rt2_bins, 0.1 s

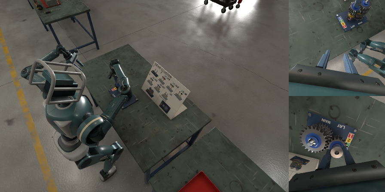R 490 109 157, 1 0 -100, -34 94 0, 36. L 340 410 240, 30 -39 -87, -78 -62 1, 43. Base. Camera -49 -708 1213, 44 42 -80, 68 -73 -1

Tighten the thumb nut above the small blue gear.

0 128 128 128 128 128 107 253 128 128 128 128 128 128 156 128 128 128
